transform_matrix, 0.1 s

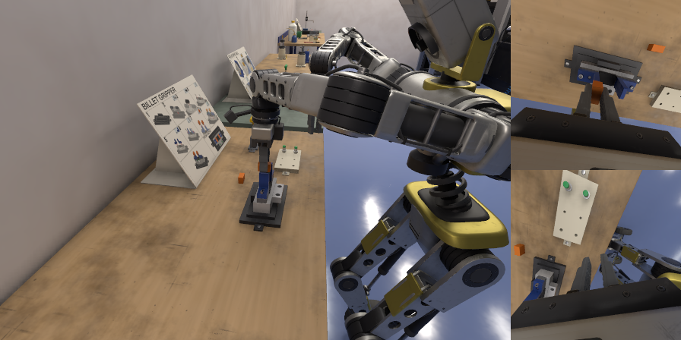R 289 -230 153, 0 0 -100, -92 -40 0, 18. L 454 3 144, 0 0 -100, -16 -99 0, 15. Base. Camera 466 697 507, 1 -88 -48, -100 -2 0
right matrix: 0.396 -0.918 -0.001 0.289 -0.918 -0.396 -0.001 -0.230 0.001 0.001 -1.000 0.153; gripper: 0.018
left matrix: 0.986 -0.164 0.001 0.454 -0.164 -0.986 0.000 0.003 0.001 -0.001 -1.000 0.144; gripper: 0.015
base: 0.000 0.000 0.000

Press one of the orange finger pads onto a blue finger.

left matrix: 0.986 -0.165 0.001 0.454 -0.165 -0.986 0.001 0.003 0.001 -0.001 -1.000 0.141; gripper: 0.000
